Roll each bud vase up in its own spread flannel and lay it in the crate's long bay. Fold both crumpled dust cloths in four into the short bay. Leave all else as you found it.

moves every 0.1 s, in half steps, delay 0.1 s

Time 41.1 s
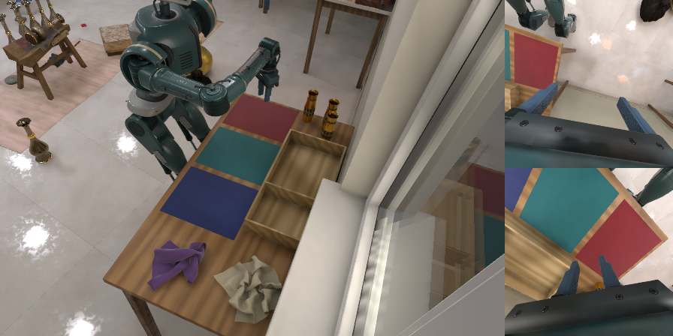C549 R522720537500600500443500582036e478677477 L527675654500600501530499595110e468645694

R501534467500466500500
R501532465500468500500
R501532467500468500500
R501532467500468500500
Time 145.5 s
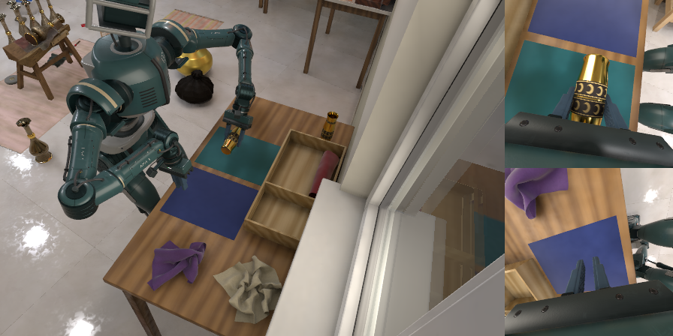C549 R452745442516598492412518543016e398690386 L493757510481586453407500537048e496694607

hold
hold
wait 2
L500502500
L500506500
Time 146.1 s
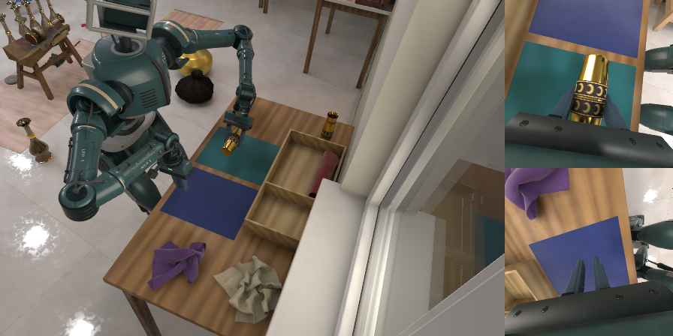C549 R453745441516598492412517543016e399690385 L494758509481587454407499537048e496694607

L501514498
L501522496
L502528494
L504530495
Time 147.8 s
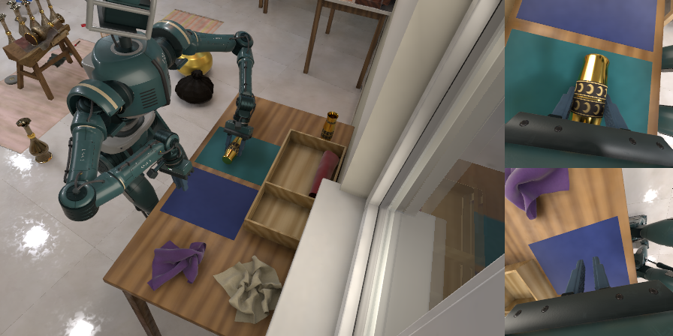C549 R453745441516598492412517543016e399690385 L494769508482587454407500537048e497699603

L500506500498500499500
L500506500
L500508500
L500506500
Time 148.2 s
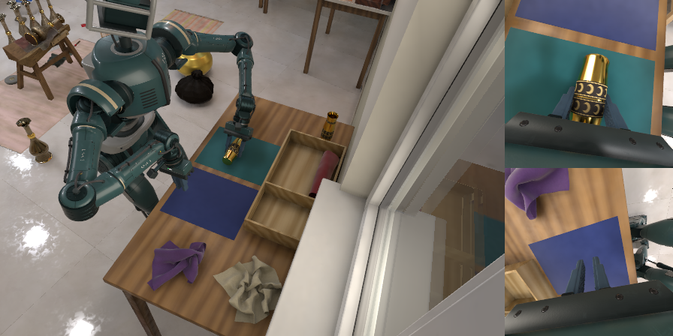C549 R453745441516598492412518543016e399690385 L495771508482587453407501537048e497700603

L500498500
hold
hold
hold
hold
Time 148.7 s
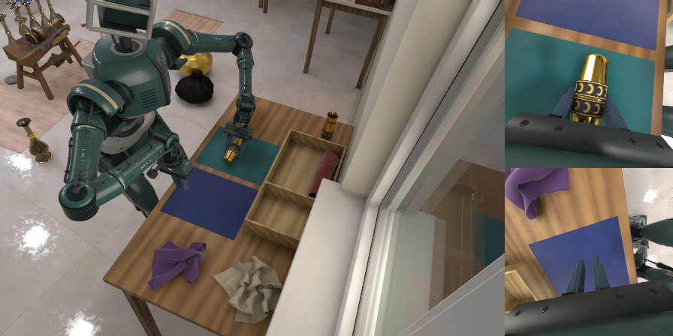C549 R453745441516598492412517543016e399690385 L495771508482587453407501537048e497700603

hold
L500500500500500500516
hold
hold
hold
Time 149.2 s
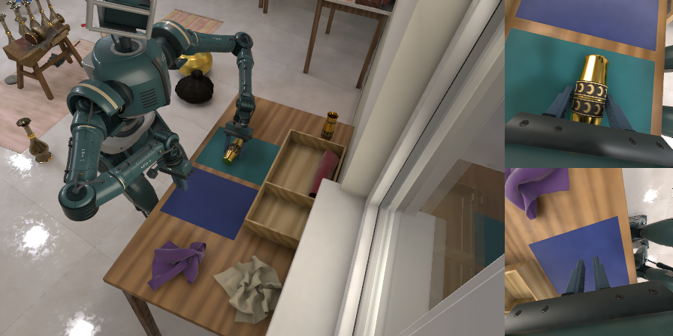C549 R453745441516598492412517543016e399690385 L495771508482587453407501537063e497700603

hold
hold
R509500505500500500520 L501496502502500501500
R520502510 L501490504
R537504518501498502500 L503480505504500499500
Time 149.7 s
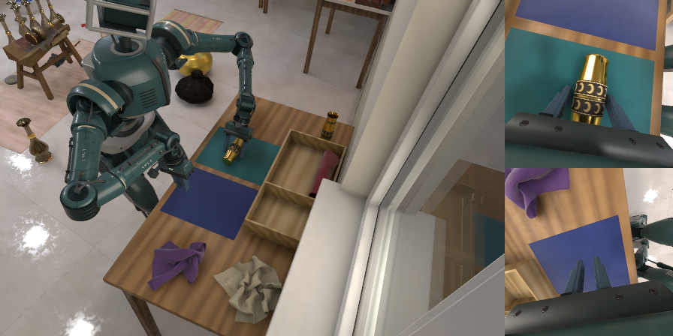C549 R455745442516598492412517543027e401690386 L495770508482587454407500537064e497699604

R549506526501498504500 L504472507505500497500
R561506533501498504500 L506464510507500498500
R569506537503498505500 L507460512509500498500
R572508538503496505500 L513460514509500496500
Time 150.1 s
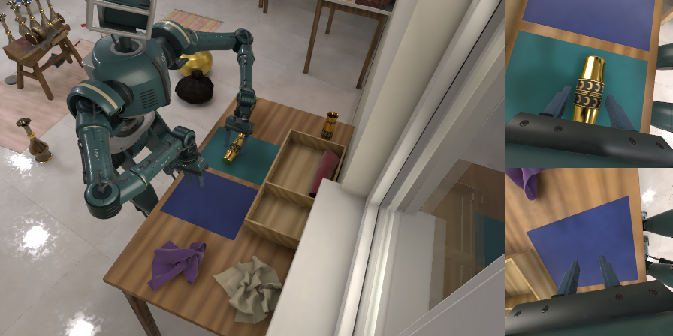C549 R467747449512599494410513542036e417693391 L496762510483589458407500537064e497696605

R569508535 L517466515509500496500
R542504522 L512480509507500498500
R514500508500500500500
hold
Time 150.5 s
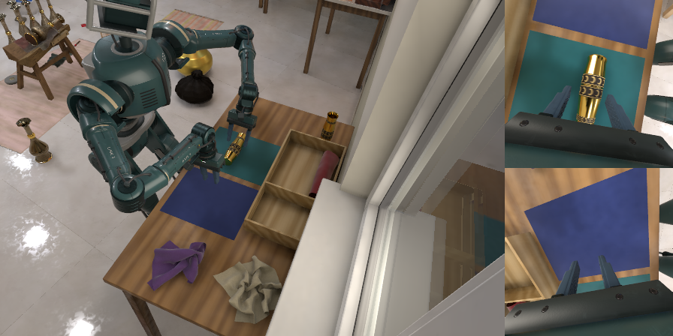C549 R476748454510599495410512541036e427694396 L498758512485591463407500537064e498693605

hold
R531504515501498502500 L523494508507500498494
R560506531503498503500 L545488516514500493500
R574508539503498505500 L561490519519500493500
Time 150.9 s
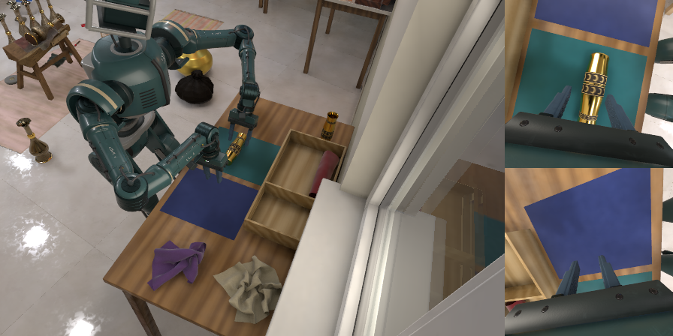C549 R483748457509600496409510540036e432695399 L503756514487594467407500537058e498691604

R572508538501496504500e561498550 L567496520519500493494
R572508538501496504500 L571498521521500491500
R569508537503498503500 L572500524521500491494
R569510537503498503500 L573500522519500491500e514484471
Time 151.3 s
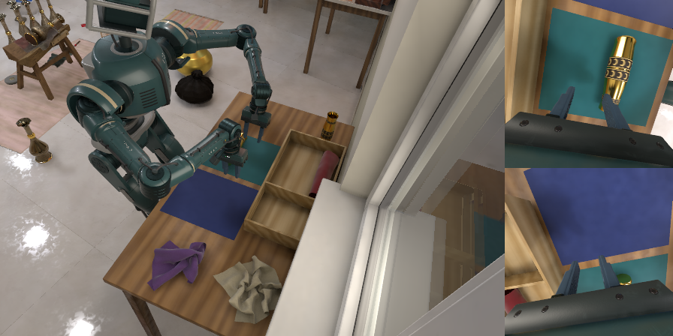C549 R498750466505600497408506539036e445695411 L517756519492598481407499537046e501689599

R569514537501498502500 L569502519519500493494e515482467
R565524536501498504500 L565510513519500493500e514492464
R559534535501498504500 L559520510517500492496
R551542533501498502500 L548530505514500493500
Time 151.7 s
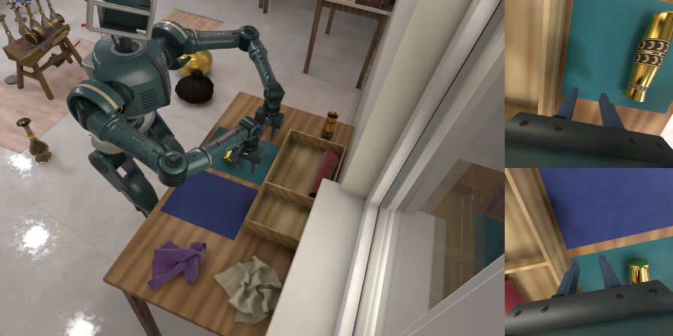C549 R511753472502600499407502537036e452696421 L530757522496600493407499537036e504687593

R542546528501500502500 L535538499510500494500
R530546519 L524540494505500495500
R518544511 L516538496503500497500
R510540503 L509532498
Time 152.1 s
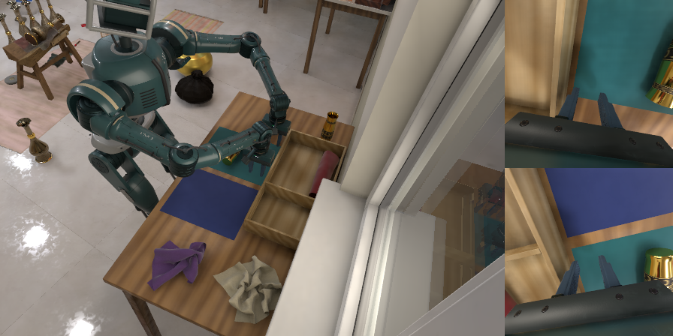C549 R519763478500600499407500537036e457700434 L537765522499600499407500537036e505690586

R506534500 L504526499
R502522499 L502518499500500500500
R500514500 L501510498
hold
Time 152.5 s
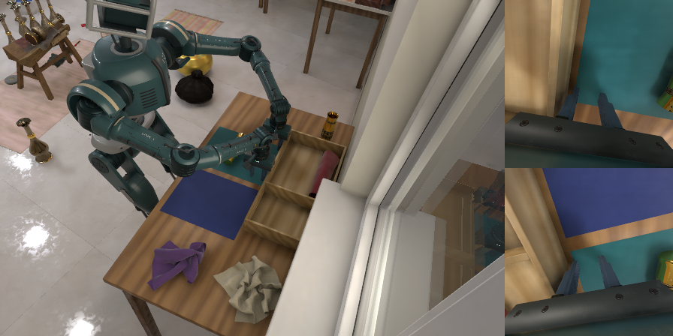C549 R520769478500600499407500537036e458704436 L538770521500600500407500537036e506693584

L500502500
hold
hold
R500500500
R500506500502500501500 L499504502
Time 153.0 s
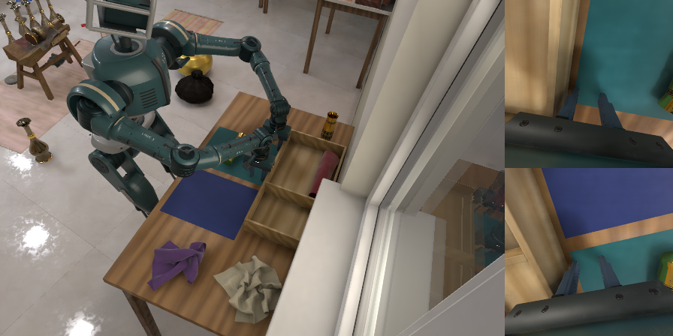C549 R520770478500600499407500537036e458704436 L538770521500600500407500537036e505693584

R500512500 L501510502
R500514500 L501512502
R499512502 L502510501500502500500
R499510502 L500510500
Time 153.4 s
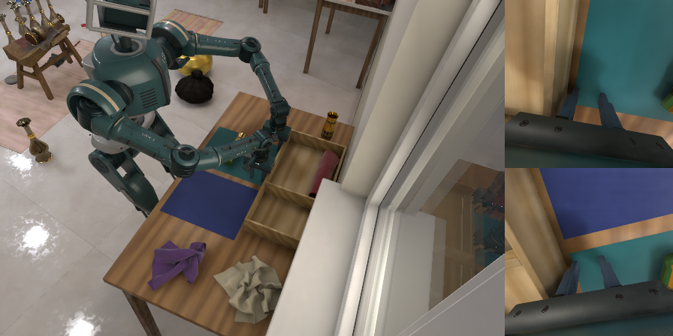C549 R520771478500600500407500537036e457705437 L538772522500600500407500537036e505694584

R500512500
R500510500
L500508500
hold
R500508500
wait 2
R498508501500500500494 L499508502500500500494
R495508503 L495508503
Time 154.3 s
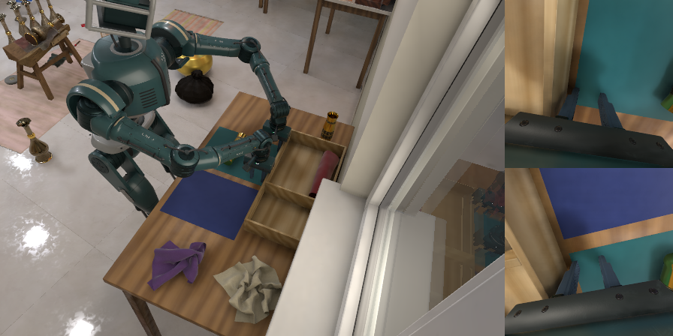C549 R520771478500600500407500537036e457705437 L538772522500600500407500538036e505694584

R493508502499500502494 L493506504500500500494
R491508504499500502494 L493508504500500500494
R491508504500500500494 L490508506
R489508503500500500494 L490508506502500501494
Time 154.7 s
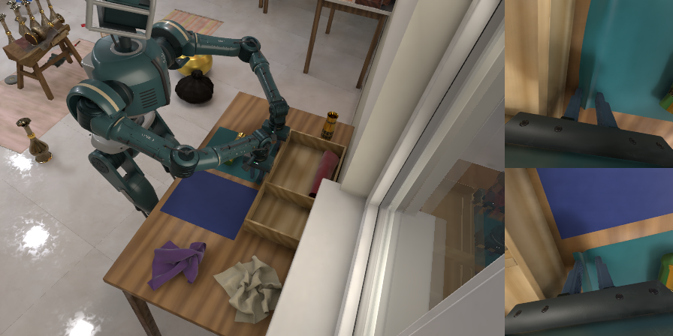C549 R518771479500600500407500537020e457705436 L537772522500600500407500538024e505694585

R489508503499500502494 L490508506
R489508503501500502494 L493508504500500500494
R491508502501500502495 L493508504
L495508503500500500496
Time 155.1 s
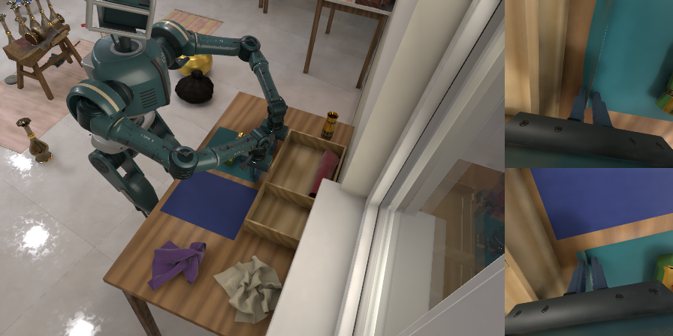C549 R517772479500600501407500537008e456706435 L535772523500600500407500537012e505694586

R498508499499500502497
L499508502502500501497
R496510501499500502497
hold
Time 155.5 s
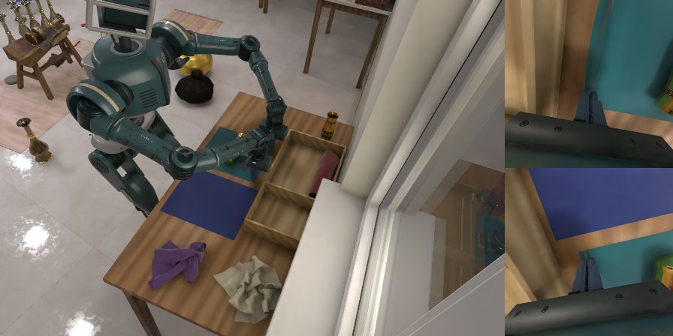C549 R517772479500600501407500537002e456706435 L535772523500600500407500537002e505694586

L499508502499500502500
R498510499500500500504 L498508501499500502497
hold
hold
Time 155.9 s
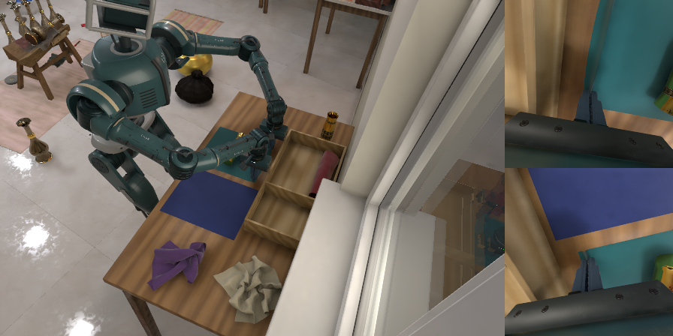C549 R517772480501600500407500537002e456706435 L535772523500600500407500537002e505694586

L499508502500500500504
hold
hold
R496502501 L498500501
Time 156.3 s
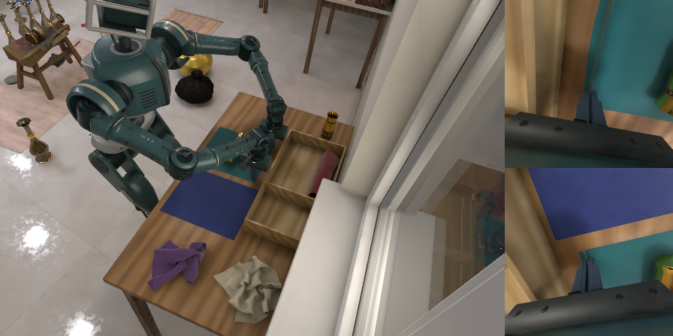C549 R517772480501600501407500537002e456706435 L535772523500600500407501537002e505694586

R494494500 L495492503
R491478502498500499500 L493476504501500498500
R491462504497500497500 L491462504499500496500
R488456505497500495500 L488456505499500496500
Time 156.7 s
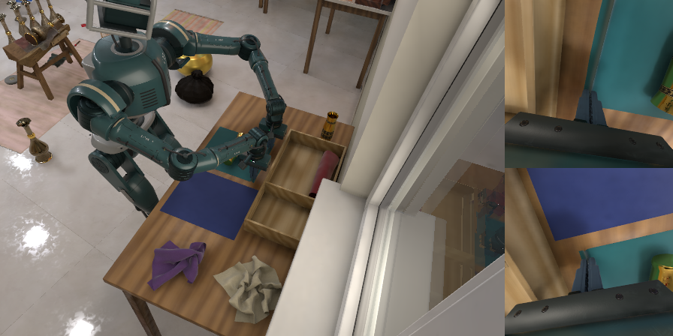C549 R515768480501600500407501537002e456704433 L534769523501600500407501538002e504692589

R486456507497500495500 L485456508499500496500
R481456507499500496500 L481456507497500495500
R479456507499500496500 L479456509497500495500
R477458510497500495500 L477460510497500495500
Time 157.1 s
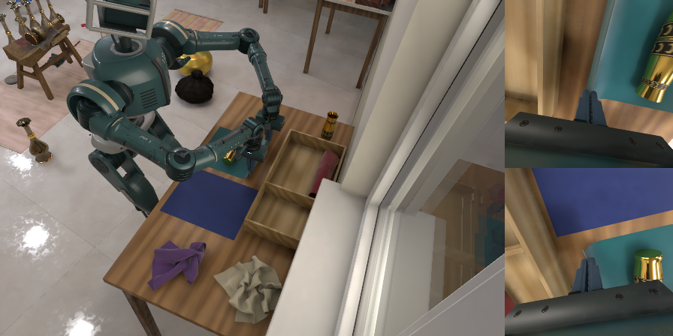C549 R512759481505600498407505537002e455700429 L530759525505600498407505537002e503688595

R472462513497500495500 L474464512497500495500
R470466512497500495500 L470468512500500494500e492478523
R468470512497500495500e497482487 L468470512500500494500
R465476513497500495500 L465474515497500495500
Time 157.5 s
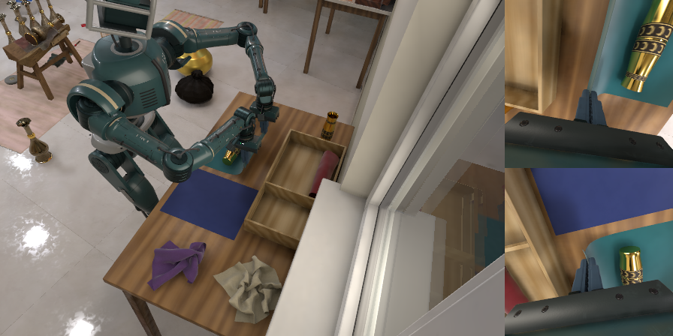C549 R505751484509600496408510537002e455697426 L524751527510599497408510537002e501683600

R465480515497500495500 L462478517497500495500
R460484518497500495500 L460484516497500495500
R458486518498500493500 L458488516498500493500
R456494517498500493500 L458494518498500493500
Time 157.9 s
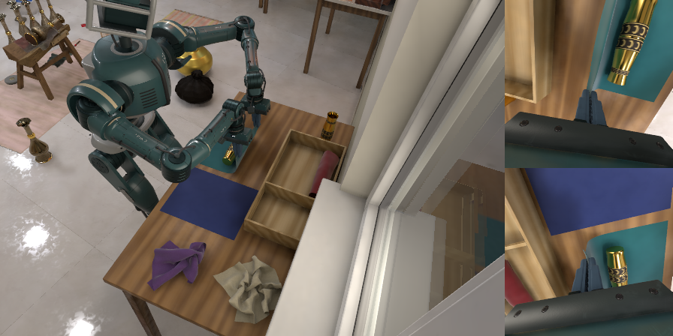C549 R497746487513599494408515537002e454695424 L516747531514599495408515537002e497682607

R456500517498500493500 L458500518498500493500
R456506517498500493500 L458506518497500495500
R460510518498500493500 L458510518498500493500
R462516517498500493500 L460516516496500493500
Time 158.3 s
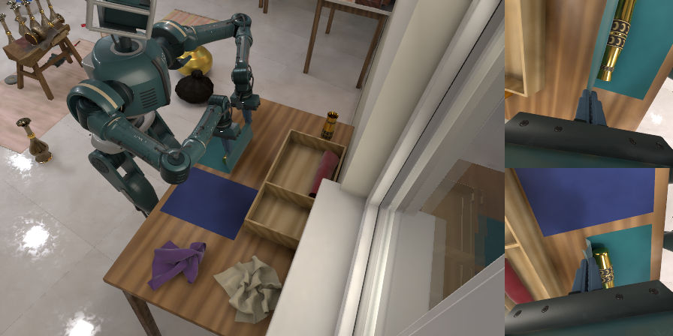C549 R488747491519598492409520536002e453697424 L507747534519598493409520537002e494683612

R463522515496500493500 L463522515496500493500
R465528513496500493500 L467528514496500493500
R470534512496500493500 L472534513496500491500
R477538510498500493500e501514511 L477538508498500493500
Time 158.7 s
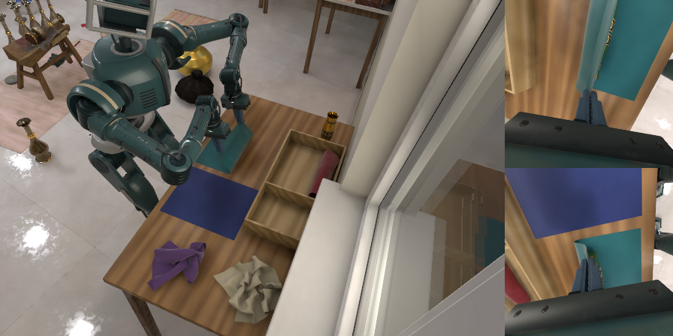C549 R480752494524596490411526536002e454701425 L499752538525596490411527536002e491687616

R483542508497500495500 L482540505499500496500
R491540504 L489538503499500498500e493532502
R496534501501498498500 L496536501e493534504
R500528500 L500530500e496524501
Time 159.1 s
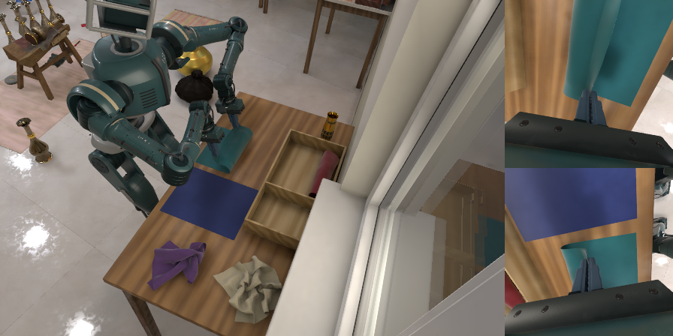C549 R477759495527595488411530536002e454703427 L496760539528595489412530536002e490691616

R501526498500500500500 L501526498e498518499
R501520498 L500518500
R502512501 L500512500
hold
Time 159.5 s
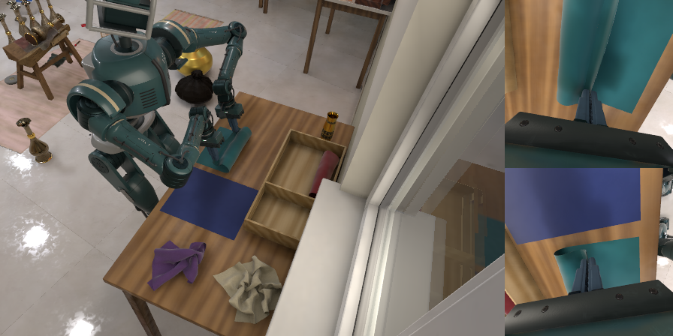C549 R477765495528595488411530535002e453706427 L496765539528595489412530536002e490696616

hold
hold
R500500500500500500515 L500500500500500500514
R500500500500500500514
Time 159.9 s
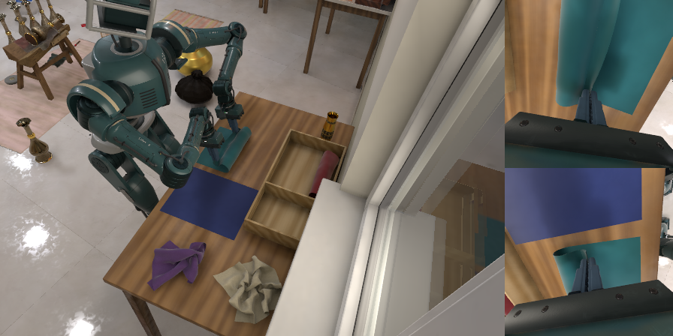C549 R477766495528595488411530535003e453706427 L496766539528595489412530536003e490696616

hold
hold
R498498499 L500498500
R498496499 L498494501
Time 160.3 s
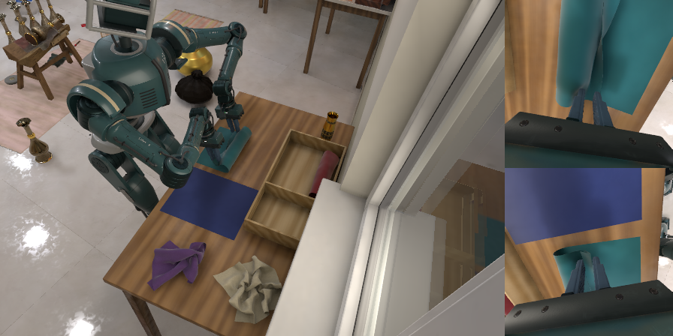C549 R477765495528595488411530535016e453706427 L496766539528595489412530536016e490696616

R498490501 L497488503
R495484503 L495482503
R493480502 L493476502501504502500
R495476503501500502500 L493472502503508505500
